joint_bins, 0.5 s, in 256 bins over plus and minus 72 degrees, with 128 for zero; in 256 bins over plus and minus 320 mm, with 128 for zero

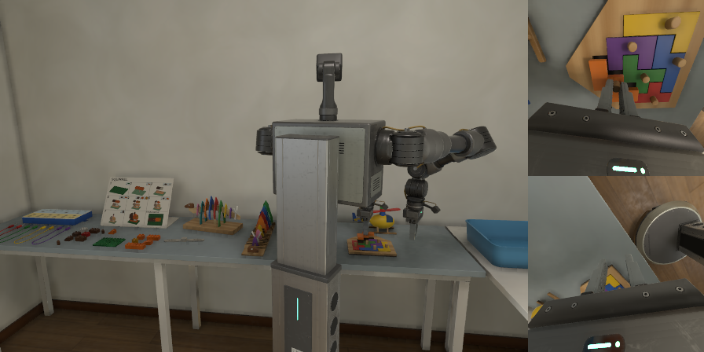R joints 91 32 -124 117 -59 -13 -98, 420 -240 872, 0 0 -100, -100 1 0, 33. L joints 81 -10 -126 60 -55 9 -96, 539 1 804, 0 0 -100, -99 -14 0, 12. Torso joints 805. Base. Camera -1116 -506 1450, 81 54 -21, 55 -83 -2

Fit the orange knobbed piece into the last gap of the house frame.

128 128 128 128 128 128 128 76 125 127 129 123 127 127 125 0 127 128 128 128
